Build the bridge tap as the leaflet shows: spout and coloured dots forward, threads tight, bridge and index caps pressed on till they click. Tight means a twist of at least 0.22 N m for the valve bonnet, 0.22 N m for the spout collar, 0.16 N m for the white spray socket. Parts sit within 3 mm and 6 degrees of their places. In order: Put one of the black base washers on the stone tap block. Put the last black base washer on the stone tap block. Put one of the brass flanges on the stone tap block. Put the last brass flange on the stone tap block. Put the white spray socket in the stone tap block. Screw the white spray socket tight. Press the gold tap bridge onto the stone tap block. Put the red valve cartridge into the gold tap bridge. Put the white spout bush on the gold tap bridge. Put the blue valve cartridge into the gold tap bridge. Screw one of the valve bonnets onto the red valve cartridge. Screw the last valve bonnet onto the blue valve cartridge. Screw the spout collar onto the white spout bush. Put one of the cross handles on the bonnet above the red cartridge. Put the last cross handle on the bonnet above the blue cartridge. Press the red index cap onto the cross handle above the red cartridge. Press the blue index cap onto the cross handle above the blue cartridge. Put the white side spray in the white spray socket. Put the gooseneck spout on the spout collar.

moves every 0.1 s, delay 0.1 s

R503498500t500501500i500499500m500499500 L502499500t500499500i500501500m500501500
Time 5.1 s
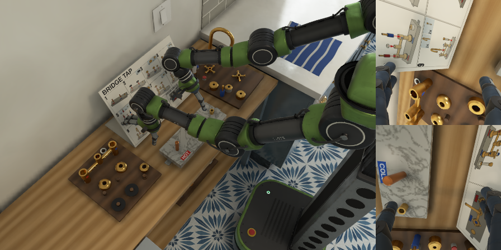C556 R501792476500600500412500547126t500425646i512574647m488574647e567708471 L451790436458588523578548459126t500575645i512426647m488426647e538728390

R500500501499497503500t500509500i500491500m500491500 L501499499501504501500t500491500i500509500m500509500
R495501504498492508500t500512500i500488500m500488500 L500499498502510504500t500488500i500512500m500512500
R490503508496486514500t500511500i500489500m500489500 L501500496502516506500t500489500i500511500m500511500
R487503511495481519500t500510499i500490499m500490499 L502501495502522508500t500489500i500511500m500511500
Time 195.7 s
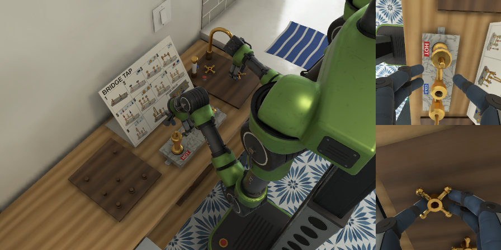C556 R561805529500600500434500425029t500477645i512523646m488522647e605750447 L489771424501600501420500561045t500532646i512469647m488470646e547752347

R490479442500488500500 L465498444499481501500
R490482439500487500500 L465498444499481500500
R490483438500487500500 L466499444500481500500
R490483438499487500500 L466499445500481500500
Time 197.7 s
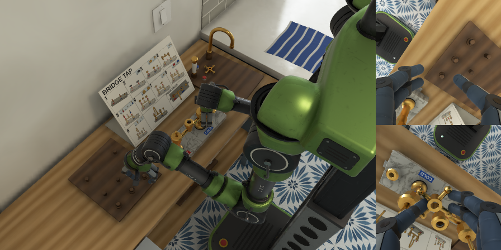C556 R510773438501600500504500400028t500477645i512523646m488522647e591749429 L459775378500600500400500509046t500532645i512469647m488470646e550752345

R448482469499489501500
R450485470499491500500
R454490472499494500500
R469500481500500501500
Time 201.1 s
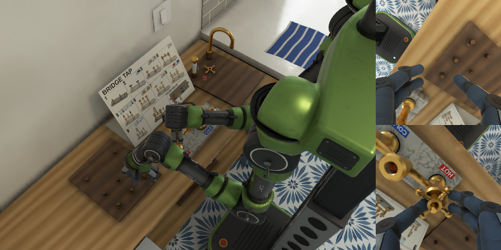C556 R488780426501600501513501401030t500476645i512523646m488523646e574741423 L459776378500600500400500509046t500532645i512469647m488470646e550752345

Rt500497500i500504500m500504500
Rt500496500i500504500m500505500
Ri500504500
R501499500i500502500
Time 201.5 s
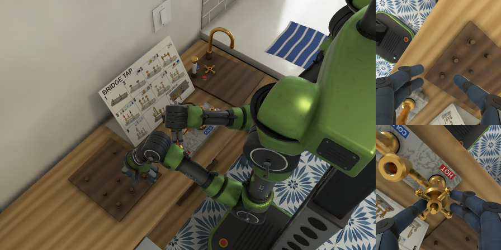C556 R489781426501600501513501401037t500473645i512527646m488527646e574741423 L459776378500600500400500509046t500532645i512469647m488470646e550752345

hold
R501498500t500499500
hold
R501497500
R501495500
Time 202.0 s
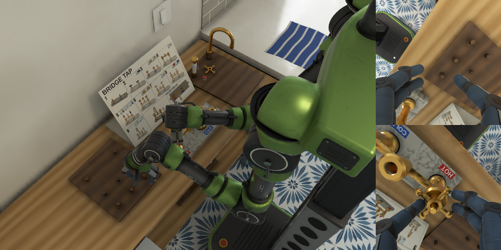C556 R488780426501600501513501401040t500471645i512528646m488528647e574741423 L459776378500600500400500509046t500532645i512469647m488470646e550752345

R502486500
R502476502500499500500
R505466509500497500500
R508464520500496500500
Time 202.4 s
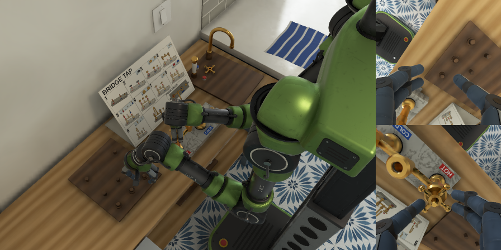C556 R489773427501600501514501401041t500471645i512528646m488528647e573741423 L459776378500600500400500509046t500532645i512469647m488470646e550752345

R513478535
R518496549500499500500
R521510557500501500500
R522514560500502500500
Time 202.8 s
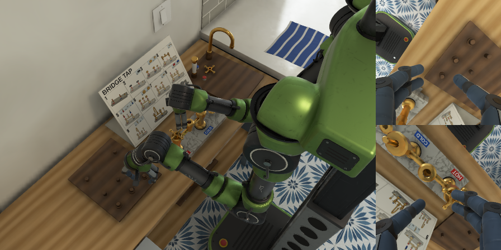C556 R495770444501600500516500401041t500471645i512528646m488528647e577743429 L459776378500600500400500509046t500532645i512469647m488470646e550752345

R522515560500503501500
R522514559500503501500
R522515559
R521515559501502500500
